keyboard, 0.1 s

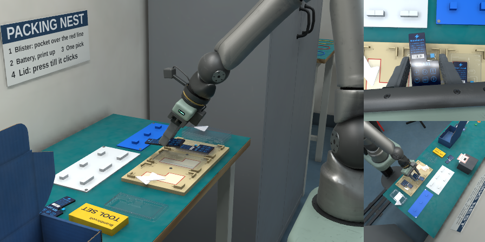R -31 459 1155, -49 85 18, 33 -1 94, 48. Camera 527, 0 34 94, 100 -1 0

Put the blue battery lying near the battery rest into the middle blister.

> d10 f5 s7 e2 j1 x4
